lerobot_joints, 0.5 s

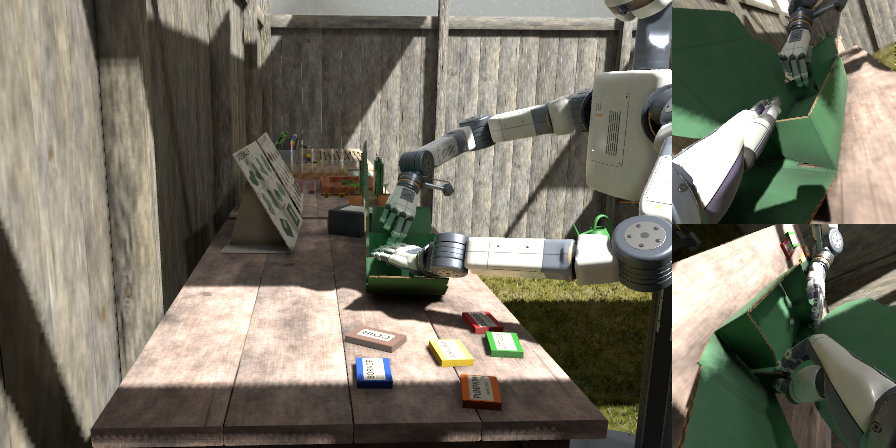R joints 72 49 -89 97 85 -36 -49, 586 -144 55, 41 -3 -91, 8 100 0, 0, tips 16 40 124, 25 51 124, 8 52 124, -10 43 56, -22 42 51. L joints 38 38 -51 81 111 -42 -62, 580 93 14, 10 -49 -87, -41 78 -48, 28, tips 51 -106 73, 27 -143 97, 4 -154 102, -17 -145 97, -38 -126 82. Torso joints 660. Base. Camera 788 1378 428, -4 -98 -21, -100 4 0
{"right_j1.pos": 71.8, "right_j2.pos": 48.8, "right_j3.pos": -89.3, "right_j4.pos": 97.2, "right_j5.pos": 85.0, "right_j6.pos": -36.2, "right_j7.pos": -49.1, "right_grip.pos": 0, "right_thumb_x.pos": 15.9, "right_thumb_y.pos": 39.6, "right_thumb_z.pos": 124.0, "right_index_x.pos": 24.9, "right_index_y.pos": 51.5, "right_index_z.pos": 124.5, "right_middle_x.pos": 8.3, "right_middle_y.pos": 51.6, "right_middle_z.pos": 124.4, "right_ring_x.pos": -10.2, "right_ring_y.pos": 42.6, "right_ring_z.pos": 56.0, "right_little_x.pos": -21.9, "right_little_y.pos": 41.8, "right_little_z.pos": 51.1, "left_j1.pos": 38.3, "left_j2.pos": 38.0, "left_j3.pos": -51.0, "left_j4.pos": 80.6, "left_j5.pos": 111.5, "left_j6.pos": -41.9, "left_j7.pos": -61.9, "left_grip.pos": 29, "left_thumb_x.pos": 51.3, "left_thumb_y.pos": -105.8, "left_thumb_z.pos": 73.2, "left_index_x.pos": 26.5, "left_index_y.pos": -143.2, "left_index_z.pos": 96.7, "left_middle_x.pos": 4.3, "left_middle_y.pos": -153.5, "left_middle_z.pos": 102.2, "left_ring_x.pos": -17.3, "left_ring_y.pos": -144.8, "left_ring_z.pos": 97.4, "left_little_x.pos": -38.1, "left_little_y.pos": -125.6, "left_little_z.pos": 82.1, "t1.pos": 659.5, "forward.pos": 0.0, "left.pos": 0.0, "turn_left.pos": 0.0}

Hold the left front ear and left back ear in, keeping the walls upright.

{"right_j1.pos": 71.6, "right_j2.pos": 48.3, "right_j3.pos": -89.5, "right_j4.pos": 96.2, "right_j5.pos": 85.9, "right_j6.pos": -36.7, "right_j7.pos": -49.6, "right_grip.pos": 0, "right_thumb_x.pos": 25.7, "right_thumb_y.pos": 72.6, "right_thumb_z.pos": 106.4, "right_index_x.pos": 20.3, "right_index_y.pos": 40.0, "right_index_z.pos": 119.2, "right_middle_x.pos": 4.6, "right_middle_y.pos": 38.0, "right_middle_z.pos": 117.8, "right_ring_x.pos": -10.3, "right_ring_y.pos": 42.9, "right_ring_z.pos": 55.9, "right_little_x.pos": -21.5, "right_little_y.pos": 41.7, "right_little_z.pos": 51.0, "left_j1.pos": 37.1, "left_j2.pos": 37.1, "left_j3.pos": -51.3, "left_j4.pos": 79.0, "left_j5.pos": 111.3, "left_j6.pos": -41.8, "left_j7.pos": -63.6, "left_grip.pos": 32, "left_thumb_x.pos": 56.4, "left_thumb_y.pos": -102.7, "left_thumb_z.pos": 75.0, "left_index_x.pos": 27.1, "left_index_y.pos": -143.4, "left_index_z.pos": 97.3, "left_middle_x.pos": 4.2, "left_middle_y.pos": -152.8, "left_middle_z.pos": 102.8, "left_ring_x.pos": -17.3, "left_ring_y.pos": -144.7, "left_ring_z.pos": 97.5, "left_little_x.pos": -41.7, "left_little_y.pos": -121.4, "left_little_z.pos": 86.2, "t1.pos": 658.1, "forward.pos": 0.0, "left.pos": 0.0, "turn_left.pos": 0.0}
